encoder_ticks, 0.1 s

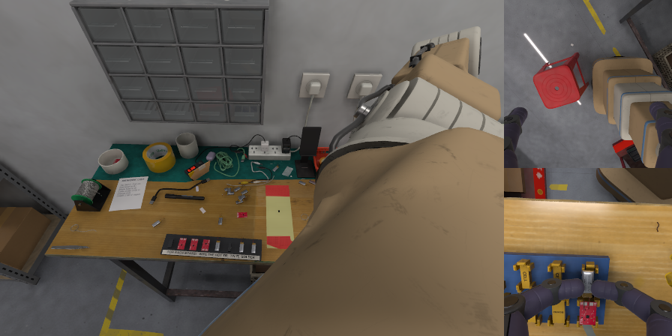R joints 15 88 -134 108 32 -17 49, -85 -513 30, 0 0 -100, 84 54 0, 5, tips 0 -12 130, 0 11 130. L joints 134 46 -116 137 -73 25 -92, 279 283 339, 0 0 -100, 0 -100 0, 126, tips 0 75 146, 0 -74 147. Torso joints 573. Base. Head -55 50. Camera 59 -65 688, 37 -53 -77, -82 -57 0
2216,3050,518,3273,2409,1856,2600,5,0,-12,130,0,11,130,3570,2568,727,3603,1218,2329,999,126,0,75,146,0,-74,147,573,0,0,2048,1422,2617

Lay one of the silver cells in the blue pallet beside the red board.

2217,3043,520,3268,2405,1852,2605,0,0,-9,129,0,7,128,3571,2567,727,3604,1218,2329,1000,126,0,75,146,0,-74,147,573,0,0,2048,1423,2617
